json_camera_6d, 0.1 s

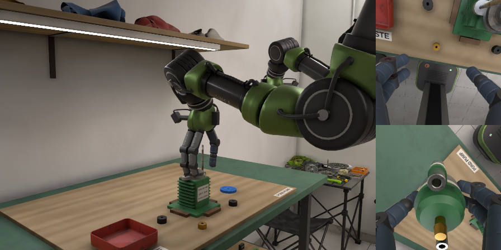R 299 -29 1178, 0 99 13, 14 13 -98, 49, tips 0 -33 145, 12 34 146, -12 33 146. L 35 98 809, 0 99 12, 56 -10 82, 82, tips 0 50 146, 12 -49 147, -12 -49 147. Base. Camera 366, 0 -99 -12
{"right": {"position": [0.299, -0.029, 1.178], "rotation": [0.990, -0.013, 0.142, 0.143, 0.126, -0.982], "gripper": 0.049, "thumb": [0.000, -0.033, 0.145], "index": [0.012, 0.034, 0.146], "middle": [-0.012, 0.033, 0.146]}, "left": {"position": [0.035, 0.098, 0.809], "rotation": [-0.829, -0.073, 0.554, 0.559, -0.101, 0.823], "gripper": 0.082, "thumb": [0.000, 0.050, 0.146], "index": [0.012, -0.049, 0.147], "middle": [-0.012, -0.049, 0.147]}, "base": [0.000, 0.000, 0.000]}

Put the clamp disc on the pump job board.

{"right": {"position": [0.299, -0.030, 1.178], "rotation": [0.990, -0.013, 0.142, 0.143, 0.126, -0.982], "gripper": 0.034, "thumb": [0.000, -0.010, 0.138], "index": [0.012, 0.015, 0.142], "middle": [-0.012, 0.016, 0.142]}, "left": {"position": [0.029, 0.040, 0.848], "rotation": [-0.946, -0.040, 0.322, 0.325, -0.128, 0.937], "gripper": 0.056, "thumb": [0.000, 0.028, 0.144], "index": [0.012, -0.032, 0.146], "middle": [-0.012, -0.033, 0.146]}, "base": [0.000, 0.000, 0.000]}
